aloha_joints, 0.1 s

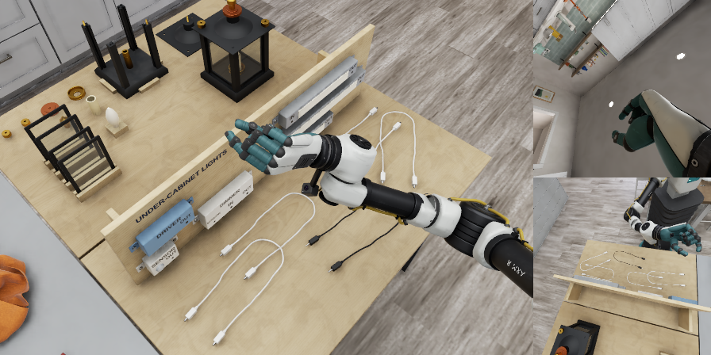R joints 15 50 101 -13 17 -13, 562 -385 502, 92 -22 33, 10 94 34, 12, tips 15 27 124, 16 66 125, 6 43 75, -10 40 66, -21 39 60. Torso joints 428. Base. Camera 401 68 1058, 14 -55 -82, -97 -24 0
[0.262, 0.864, 1.764, -0.226, 0.289, -0.232, 0.13, 0.015, 0.027, 0.124, 0.016, 0.066, 0.125, 0.006, 0.043, 0.075, -0.010, 0.040, 0.066, -0.021, 0.039, 0.060, 0.428, 0.000, 0.000, 0.000]

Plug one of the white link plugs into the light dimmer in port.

[0.269, 0.796, 1.705, -0.012, 0.170, -0.073, 0.13, 0.015, 0.027, 0.124, 0.015, 0.066, 0.125, 0.006, 0.043, 0.075, -0.010, 0.040, 0.067, -0.021, 0.039, 0.059, 0.428, 0.000, 0.000, 0.000]
